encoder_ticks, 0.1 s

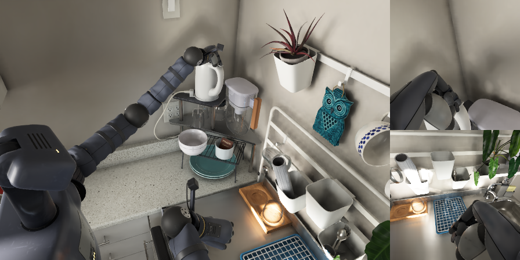R joints 96 37 -84 130 -126 92 -45, 489 -51 354, 25 47 -85, 85 -53 -4, 0, tips 21 44 80, 17 48 125, 6 43 74, -10 40 66, -22 39 60. L joints 97 36 -39 44 10 -69 59, 751 557 604, 62 18 -76, -33 -83 -46, 0, tips 21 -44 80, 17 -47 124, 6 -43 74, -10 -40 66, -22 -39 60. Torso joints 861. Camera 249 -491 1080, 28 76 -59, 94 -34 0
3135,2469,1091,3527,614,3098,1531,0,21,44,80,17,48,125,6,43,74,-10,40,66,-22,39,60,3153,2456,1605,2549,2156,1263,2721,0,21,-44,80,17,-47,124,6,-43,74,-10,-40,66,-22,-39,60,861

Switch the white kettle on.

3135,2467,1091,3526,614,3098,1531,0,21,45,81,17,48,125,6,43,74,-10,40,66,-22,38,60,3150,2468,1577,2557,2178,1265,2737,0,22,-45,80,17,-48,125,6,-43,74,-10,-40,67,-22,-39,60,861
